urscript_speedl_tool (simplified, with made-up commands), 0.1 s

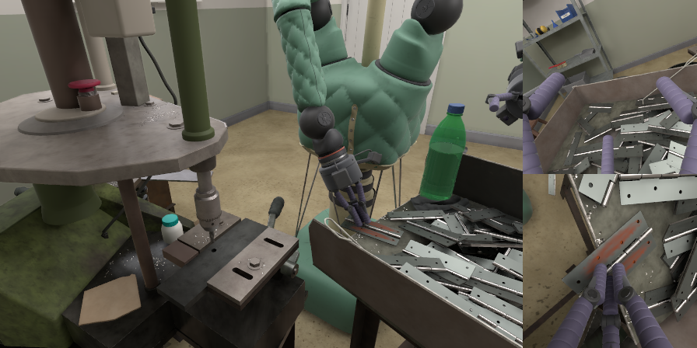R 214 431 600, 41 85 -32, 68 -52 -52, 9. L 443 169 509, -56 7 -83, -83 -8 55, 102. Camera 454, -2 46 89, 100 4 0

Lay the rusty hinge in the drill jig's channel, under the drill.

right: speedl(in_tool([-0.052, -0.059, -0.141, -0.03, -0.50, 0.83]), a=5)
right: rq_move(255)
left: speedl(in_tool([0.000, 0.000, 0.000, 0.00, 0.00, 0.00]), a=5)
left: rq_move(0)
